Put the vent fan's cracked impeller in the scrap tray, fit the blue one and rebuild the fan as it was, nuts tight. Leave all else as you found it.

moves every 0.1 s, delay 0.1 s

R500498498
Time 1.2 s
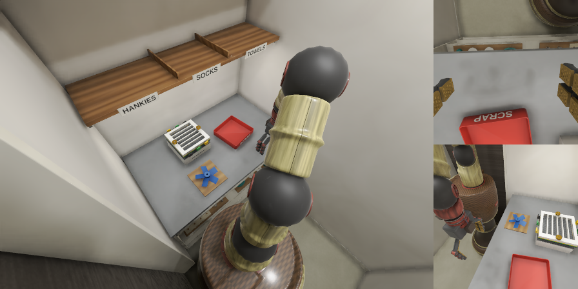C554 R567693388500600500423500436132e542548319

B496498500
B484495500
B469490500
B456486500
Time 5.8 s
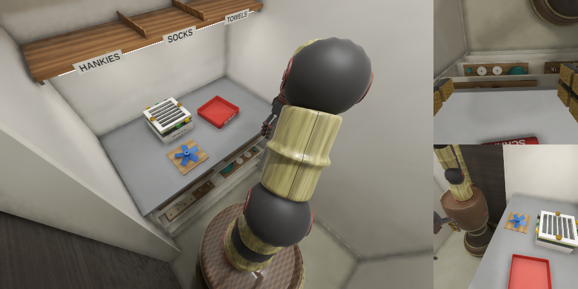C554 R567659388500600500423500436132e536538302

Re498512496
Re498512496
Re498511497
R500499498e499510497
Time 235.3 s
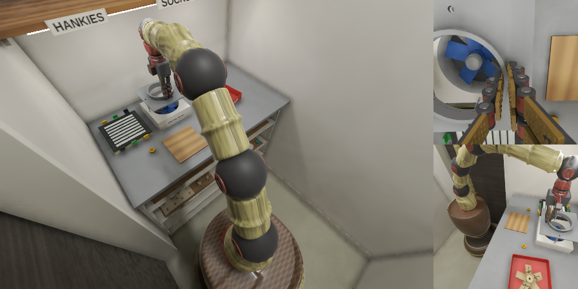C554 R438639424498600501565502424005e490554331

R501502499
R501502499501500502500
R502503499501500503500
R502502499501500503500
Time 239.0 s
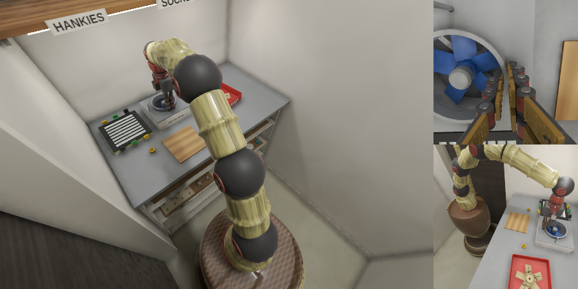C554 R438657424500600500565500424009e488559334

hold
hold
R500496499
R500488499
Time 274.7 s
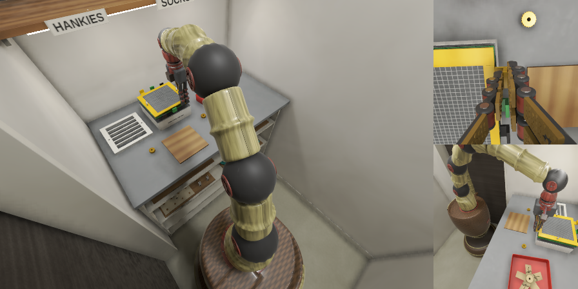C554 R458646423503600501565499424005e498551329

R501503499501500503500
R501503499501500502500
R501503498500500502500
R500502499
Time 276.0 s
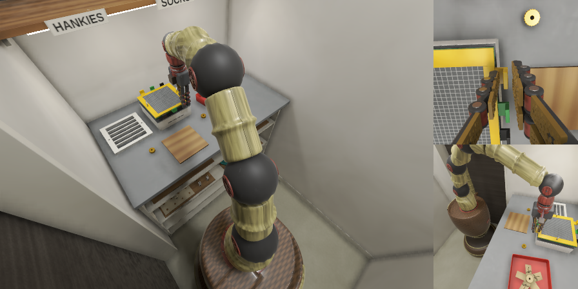C554 R458649423500600501565501424026e498551329

R501498499500500500540
R500498499500500500536
hold
hold
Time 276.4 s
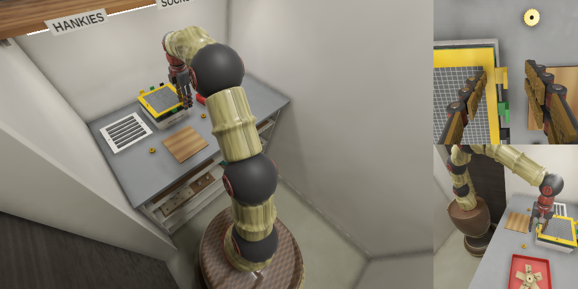C554 R458649423500600501565501424062e498551329

hold
hold
R500494499
R500484498
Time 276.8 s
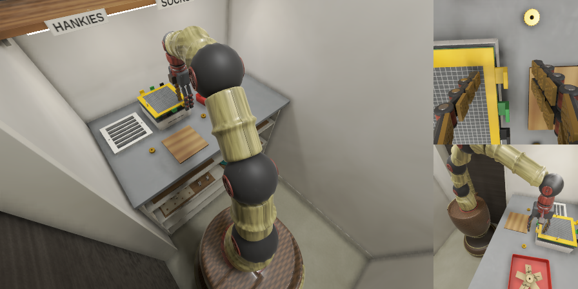C554 R458648423500600501565501424071e499551329

R495478496
R486478493
R472485489
R458490486
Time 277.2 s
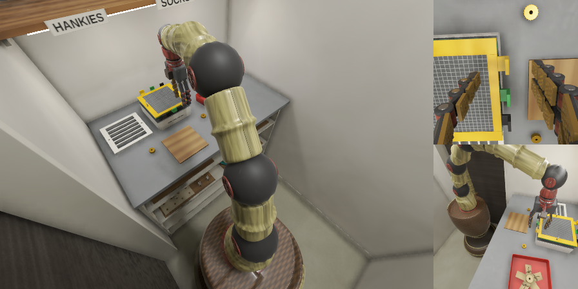C554 R452641421499600501565501424071e497550327

R450494482
R446495480
R446495479
R446496480
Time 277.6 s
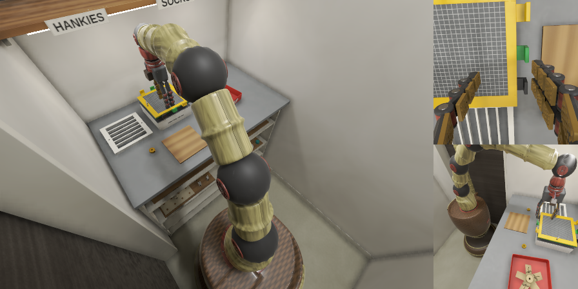C554 R431639414500600501565500424071e488552326

R446498481
R447503481
R449511481
R452519483
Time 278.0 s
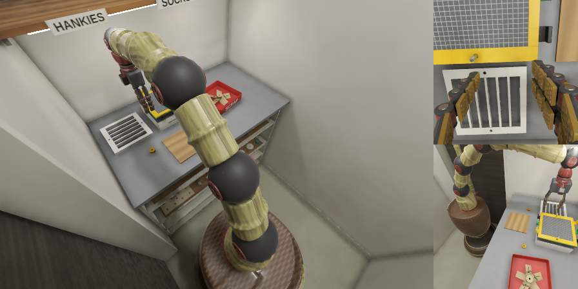C554 R412640408500600501564500424071e480555326

R455528484
R459535486
R462537486
R465535487
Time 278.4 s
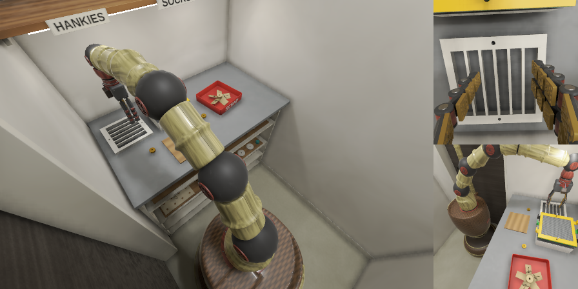C554 R392654401501600501565500424071e466566327

R471528490
R480520493500500500500
R489510496
R497503498
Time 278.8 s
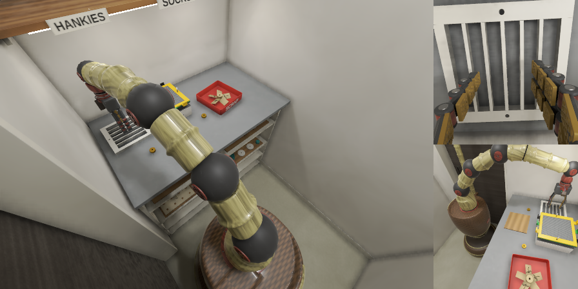C554 R383664398501600501565500424071e459573328

hold
hold
hold
hold
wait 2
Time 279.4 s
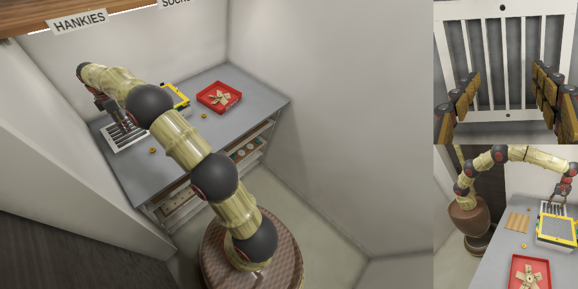C554 R382664398501600501565500424071e459573328

R502498500
R503498501
hold
R502498500
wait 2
R501504499500499501500
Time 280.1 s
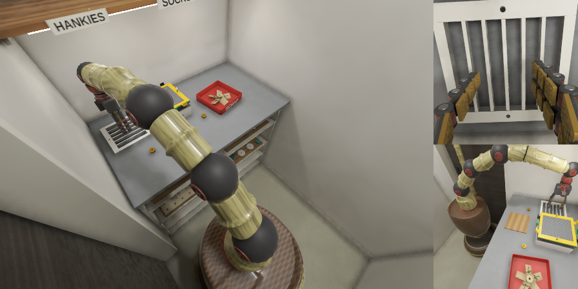C554 R383664398501600501565500424071e459573328

R501511499
R501517500
R501517500
R501514500
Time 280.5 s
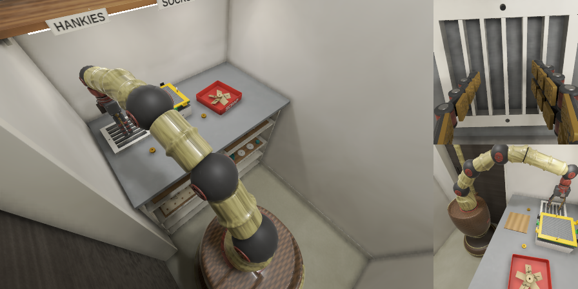C554 R382669398500600501565500424071e459574329

R502509499
R502503499
hold
R501498500
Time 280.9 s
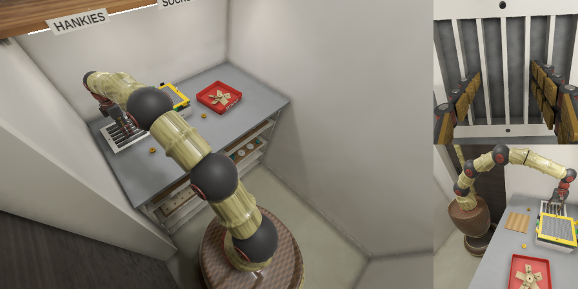C554 R383673398500600501565500424071e459575329

R501499500499500500500
hold
hold
hold
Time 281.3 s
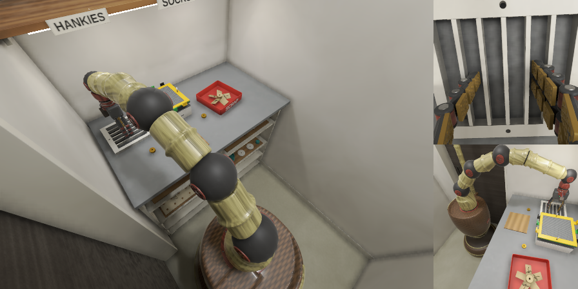C554 R383673398500600500565500424071e458576329

R502497499500500501484
hold
hold
hold
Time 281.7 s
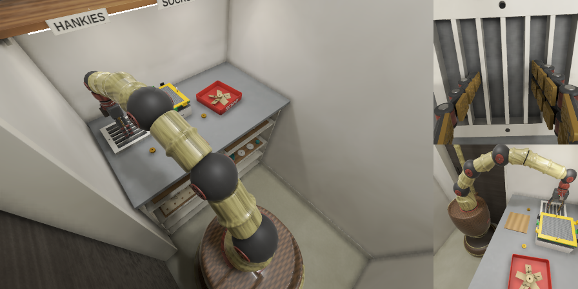C554 R383673398499600500565500424071e459575329

hold
R501498500
hold
hold
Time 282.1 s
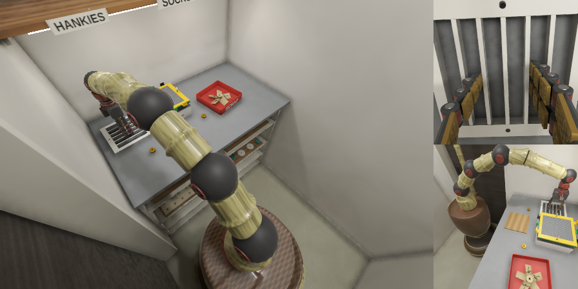C554 R383673398499600500565500424062e459575329

hold
R501498500500500500490
R502493500
R502483499
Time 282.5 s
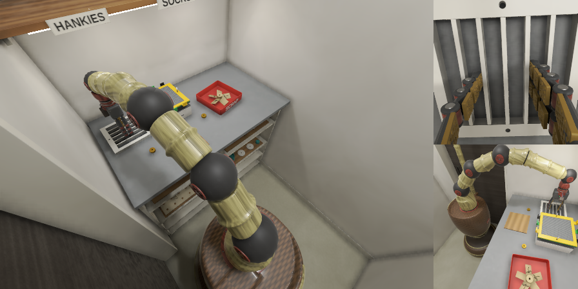C554 R383673398500600500565500424061e459575329

R502469500
R503459500
R505451502
R507444504
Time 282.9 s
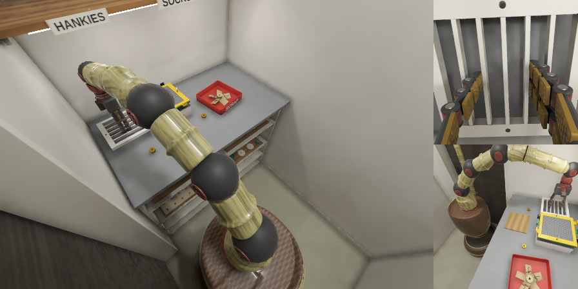C554 R383659398500600500565500424061e461571328

R509443505
R509449505
R512463507
R517479513
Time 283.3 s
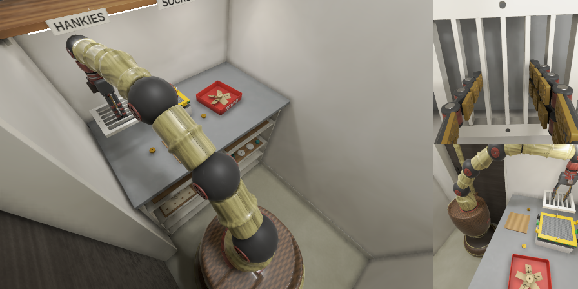C554 R386639401499600500565500424061e463567328

R526491521
R536496529
R544497534501501499500
R547497536
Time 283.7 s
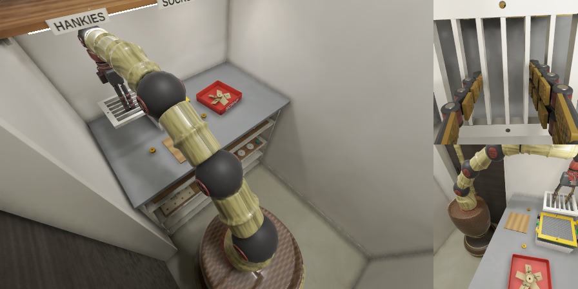C554 R397637409499600500565500424061e468566330

R547498536
R547498537
R546498536
R543498535
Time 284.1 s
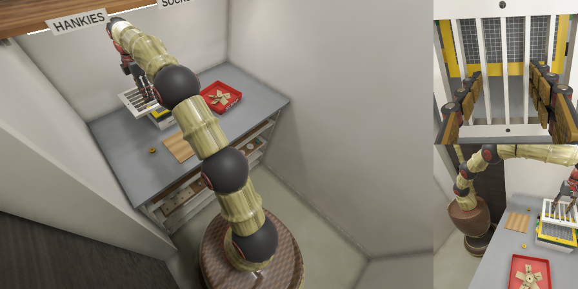C554 R417637426500600500565500424061e477566338

R536499528
R526499519
R515499510
hold
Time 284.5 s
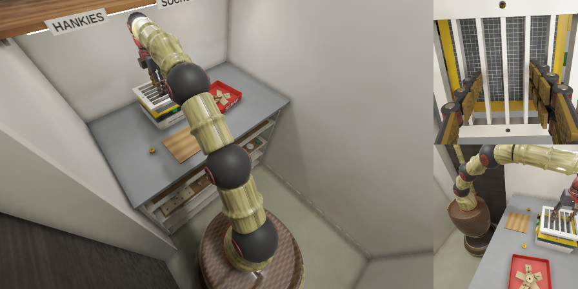C554 R428638435500600500565500424061e481568343

hold
hold
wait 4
R500498498
hold
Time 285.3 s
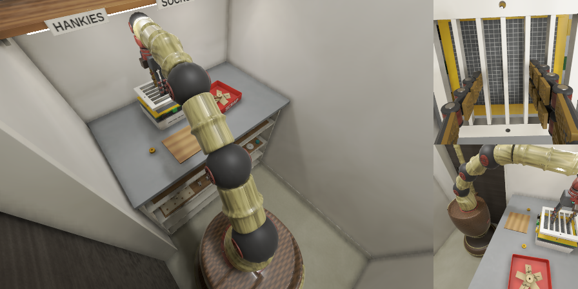C554 R428638435500600500565500424061e481568343

hold
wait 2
R500499499
R500500499
R500502499499499500500
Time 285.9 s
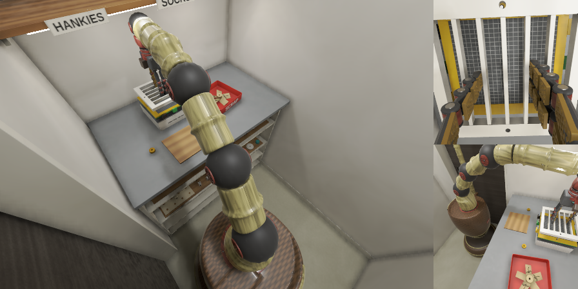C554 R428638435500600500565500424061e481568343

R501503498
R501504499500500500500
R501502499
R501502498
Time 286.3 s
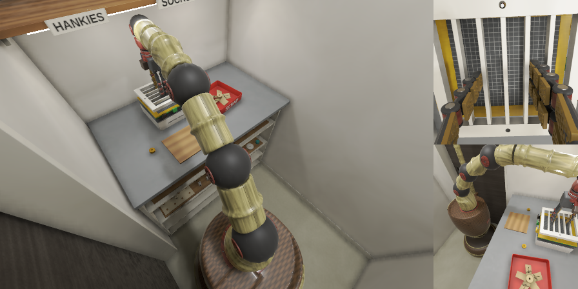C554 R428640435501600500565499424061e481569343

R500504498500500499500
R500505499500500498500
R500505499
R500503499500500499500
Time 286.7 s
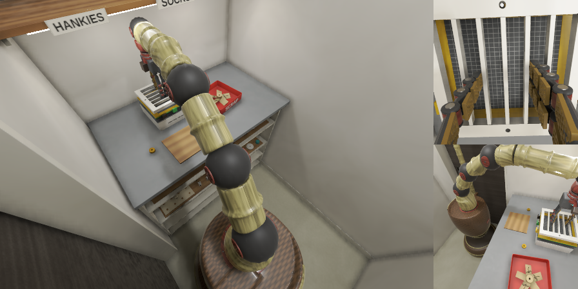C554 R428643435502600500565498424061e480570344

R501502498
R501502498
R501503498
R501503499500500501500
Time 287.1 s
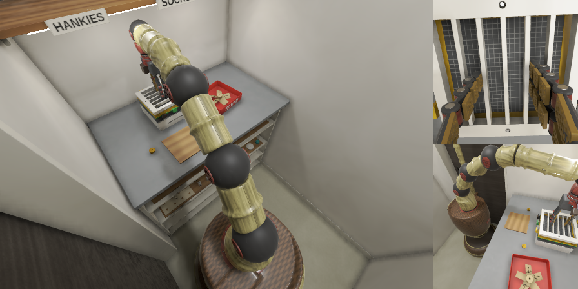C554 R428645435503600500565498424061e480570344

R501503499500500502500
R501505499500500503500
R501507499499500503500
R501508499
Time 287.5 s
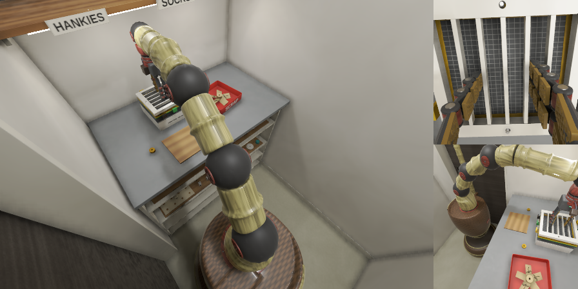C554 R428646435501600501565500424061e481569344

R501504499
R501500498
hold
hold
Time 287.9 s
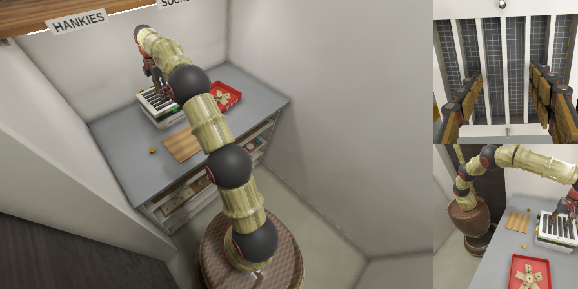C554 R428648435499600499565500424061e481570344

R501498499500500500500
hold
hold
hold
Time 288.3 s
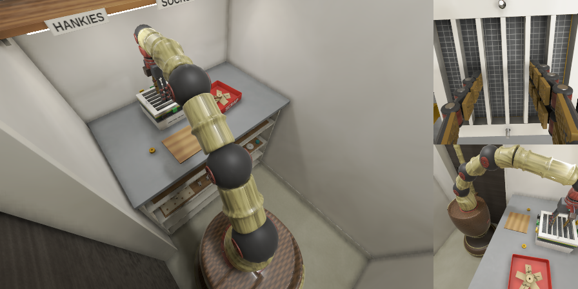C554 R428648435499600499565500424061e481570344

R500498498500500500510
hold
hold
hold
hold
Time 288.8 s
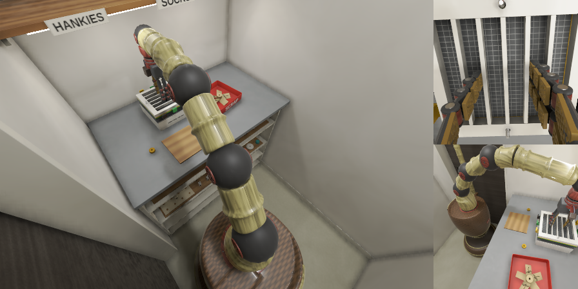C554 R428648435499600499565500424063e481570344

R501498499
hold
R501491499501500499500
R502482498501499499500
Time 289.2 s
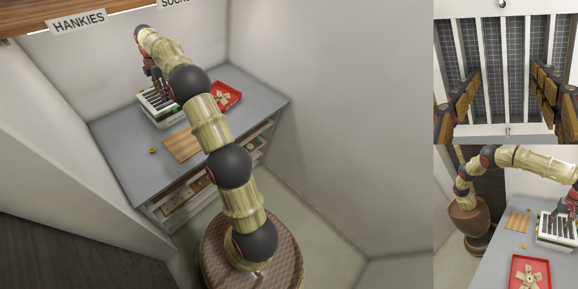C554 R428648435499600499565500424071e481570344

R510478497501496500500
R521483495500491500500
R536490493500485500500
R547496491500479500500
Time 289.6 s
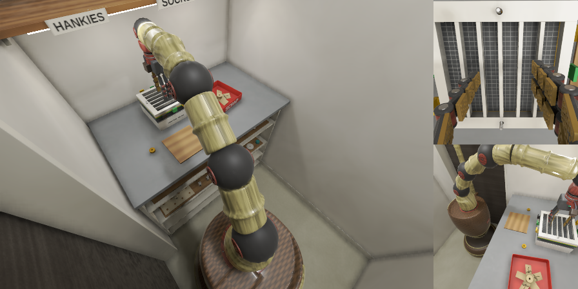C554 R433641434500600500571500429071e486564340

R556499490500476500500
R559499489500475500500
R559499489500474499500
R559500489500474499500
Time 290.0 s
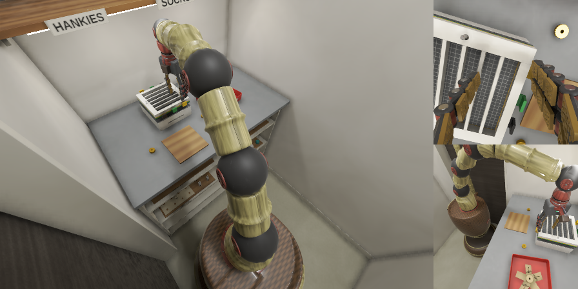C554 R455641430499600500590501457071e498553333

R555501490500476499500
R549503491500479499500
R536513493500484499500
R522525495500490499500
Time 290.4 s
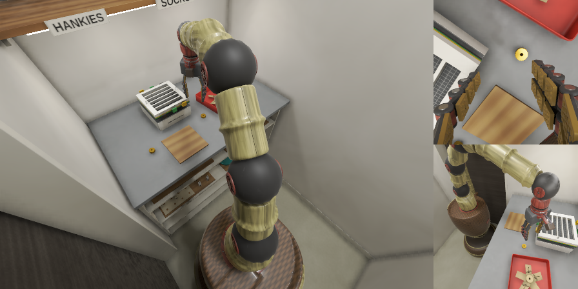C554 R476643427499600500599501487071e507548328

R509537497500495499500
R503542499
R501536498
R501526498
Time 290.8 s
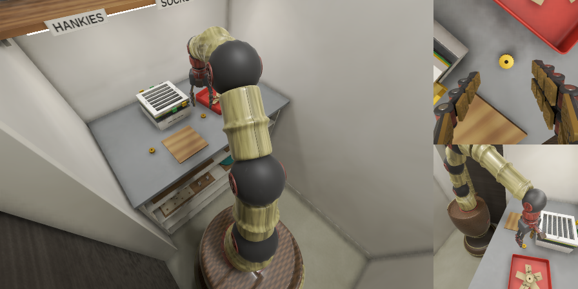C554 R480658426500600500600500494071e507552331

R500512499
R500504498
hold
hold
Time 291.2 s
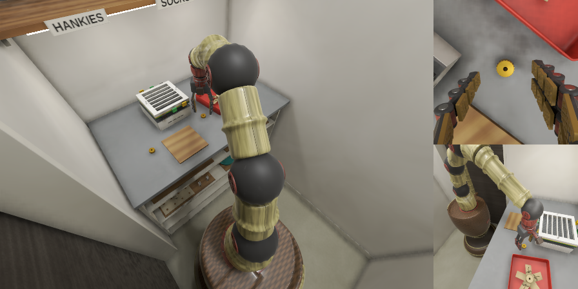C554 R480664426500600500600500494071e506552332

hold
R500505499500500500469
R499511500
R499518499
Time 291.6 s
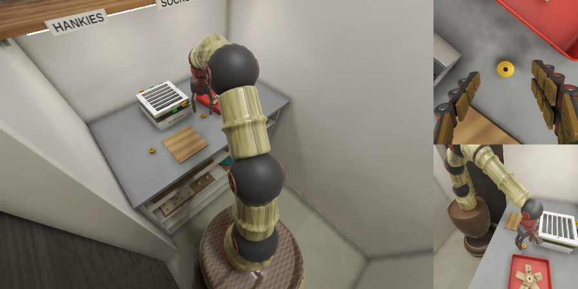C554 R480666426500600500600500494071e506553333

R499517500
R500515499
R501510499
hold
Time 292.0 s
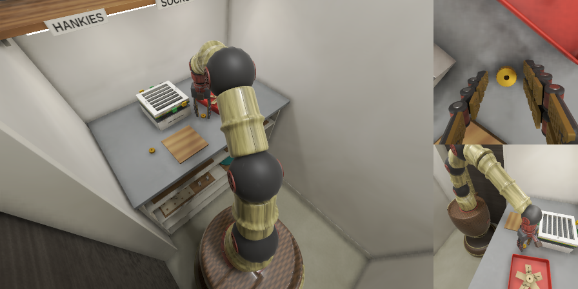C554 R480672426500600500600500494045e506555335

R500500498
hold
hold
hold
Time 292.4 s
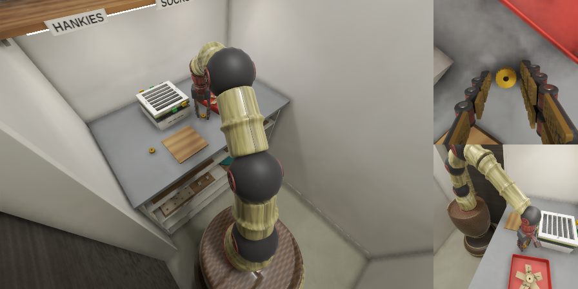C554 R480673426500600500600500494040e506556335

R500498499500500500479
hold
hold
R500498499
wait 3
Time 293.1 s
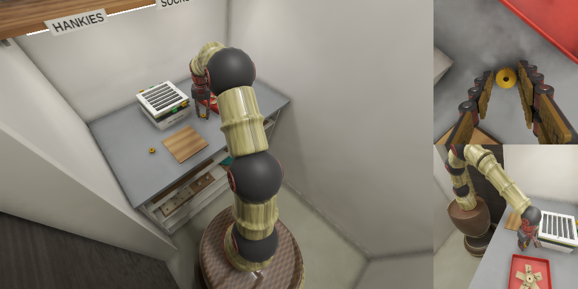C554 R480673426500600500600500494030e506556335

hold
hold
hold
R500498499500500500490
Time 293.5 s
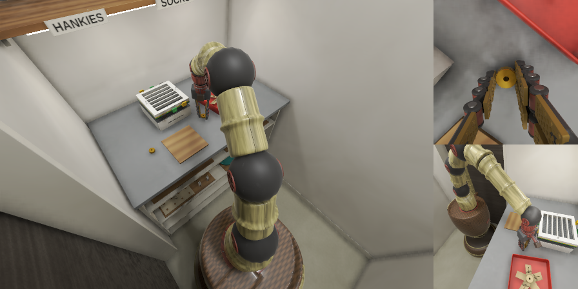C554 R480673426500600500600500494025e506556335

hold
R500493499
R500483498
R500470499
R499459498
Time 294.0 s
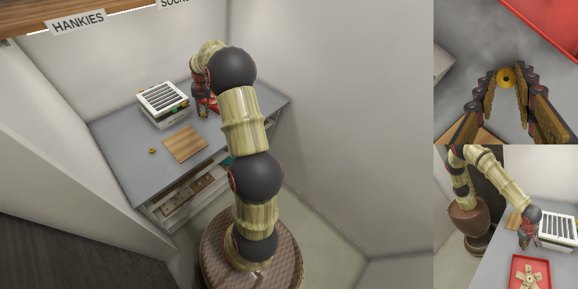C554 R480668426500600500600500494025e506554333

R498451500
R495445501500499500500
R488448506500498500500
R476456514500497500500
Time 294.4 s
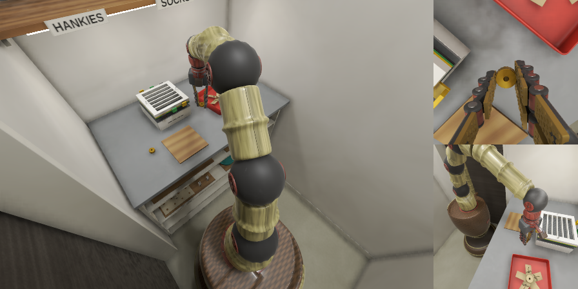C554 R478648427500600500600500495025e506549330

R464469522500496499500
R455481528500496500500
R451489530500495500500
R450491531501495501500
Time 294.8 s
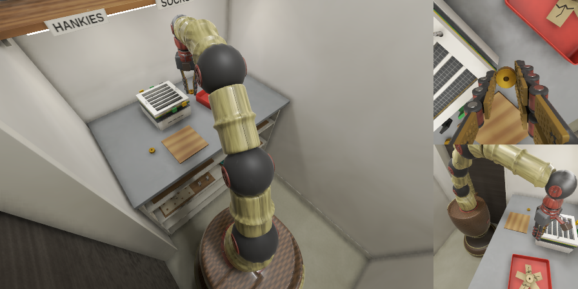C554 R462639438501600500600499501025e498558340

R454492528501495501500
R460494524501496501500
R471499516501496500500
R484503509
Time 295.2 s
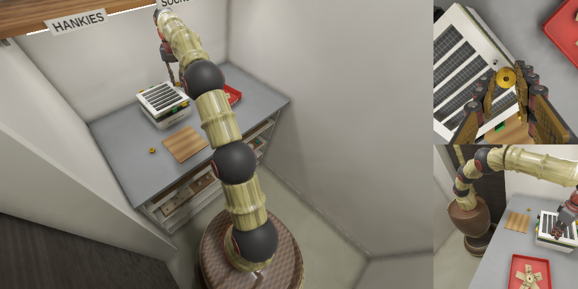C554 R446637448501600500600499507025e488573351

R494504502
R499502499500500501500
hold
hold
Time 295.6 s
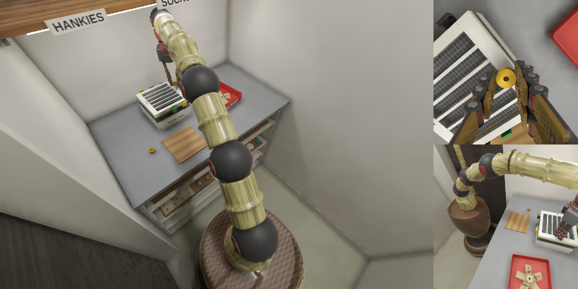C554 R445638449500600500600500508025e487575353

hold
R500498498
hold
hold
hold
